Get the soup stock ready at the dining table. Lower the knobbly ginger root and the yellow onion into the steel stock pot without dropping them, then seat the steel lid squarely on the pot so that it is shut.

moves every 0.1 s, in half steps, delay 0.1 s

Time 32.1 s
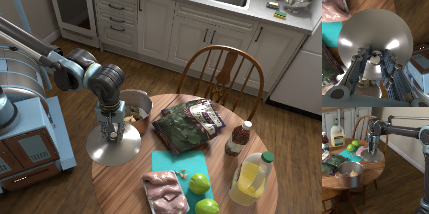C547 R476668376500600499400500508034

R519496611
R519500611
R519500611
R517500613
R517500611
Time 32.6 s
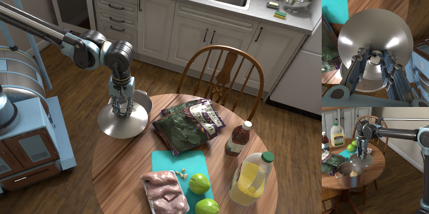C547 R481668405500600499400500508034

R518502607
R516506599
R513516575
R509522547
R503516522
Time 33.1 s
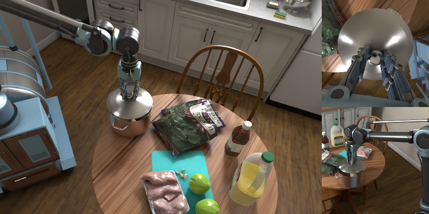C547 R485671427500600499400500508034

hold
hold
R500498500
hold
hold
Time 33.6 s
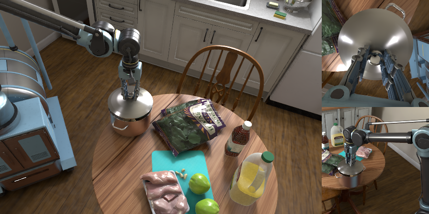C547 R485672428500600500400500508034

R498506502
R498514502
R498516502502500498500
R498516500
R500516500
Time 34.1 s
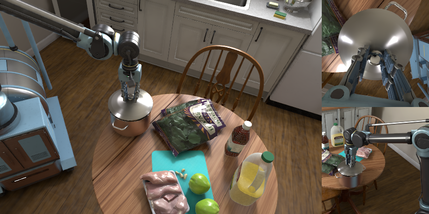C547 R485676428501600500400501508034

R500514502
hold
hold
R498506502500500500521
hold
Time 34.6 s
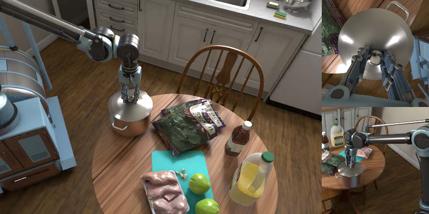C547 R485678427500600500400500508045

hold
hold
R500498502
hold
hold
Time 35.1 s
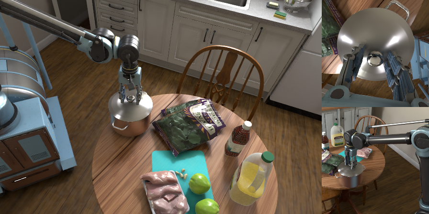C547 R485678427500600500400500508055

hold
R498478502500500500540
R498454502500500500540
R498432502500500500539
R498418502
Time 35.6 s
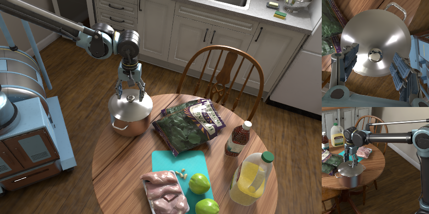C547 R485670427500600500400500508100

R498414502
R498420502
R498436502
R498456502
R498476502
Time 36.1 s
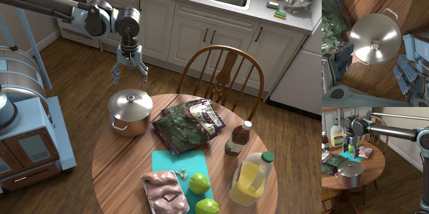C547 R485652428500600500400500508100

hold
hold
hold
hold
hold
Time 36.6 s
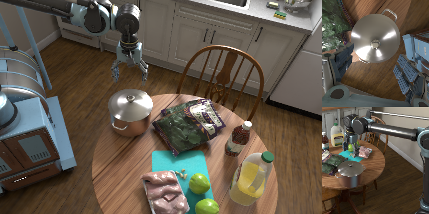C547 R485651428500600500400500508100

hold
hold
hold
hold
hold
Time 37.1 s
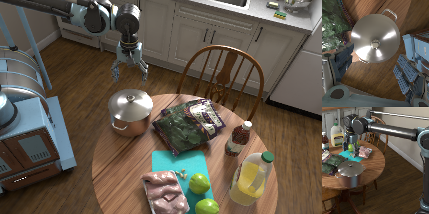C547 R485651428500600500400500508100

hold
hold
hold
hold
hold
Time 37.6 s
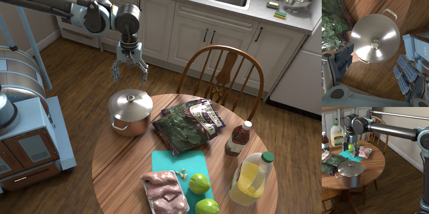C547 R485651428500600500400500508100

done
